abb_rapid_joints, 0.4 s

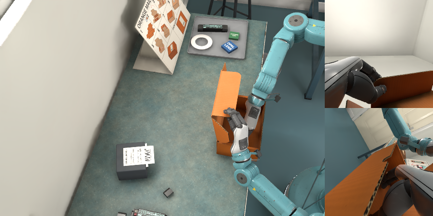R joints 96 25 -101 100 68 -35 -12, 525 26 817, 35 4 -93, 0 100 4, 78, tips 11 -1 124, 20 92 126, 4 92 125. L joints 43 35 -39 94 21 40 26, 586 103 1032, 64 -76 10, 15 -1 -99, 0, tips 18 -45 121, 21 -58 124, 5 -56 123. Torso joints 205. Base. Camera 577 889 2114, 18 -57 -80, -97 -23 -5
T_ROB_R: MoveAbsJ [96.1,25.0,-100.9,100.1,68.4,-35.1,-11.9], vmax, fine, tool0;
T_ROB_R: g_MoveTo 77.6;
T_ROB_R: Set_thumb [10.7,-0.6,123.9];
T_ROB_R: Set_index [19.5,92.3,125.7];
T_ROB_R: Set_middle [4.1,91.8,125.4];
T_ROB_L: MoveAbsJ [43.3,35.2,-39.1,94.3,20.9,39.5,25.6], vmax, fine, tool0;
T_ROB_L: g_MoveTo 0.0;
T_ROB_L: Set_thumb [18.1,-45.4,121.0];
T_ROB_L: Set_index [21.1,-57.6,124.4];
T_ROB_L: Set_middle [4.6,-55.7,122.8];
Set_torso [204.5];
Set_base [0.0,0.0,0.0];

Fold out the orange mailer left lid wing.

T_ROB_R: MoveAbsJ [95.0,24.7,-101.7,98.6,68.8,-34.3,-13.4], vmax, fine, tool0;
T_ROB_R: g_MoveTo 62.6;
T_ROB_R: Set_thumb [14.7,6.9,124.9];
T_ROB_R: Set_index [20.5,89.3,125.7];
T_ROB_R: Set_middle [4.1,90.7,125.4];
T_ROB_L: MoveAbsJ [43.8,35.4,-39.3,94.0,21.1,37.8,26.7], vmax, fine, tool0;
T_ROB_L: Set_thumb [17.0,-50.3,119.1];
T_ROB_L: Set_index [20.6,-52.9,122.3];
T_ROB_L: Set_middle [4.6,-53.8,122.3];
Set_torso [203.6];
Set_base [-0.1,0.0,0.0];
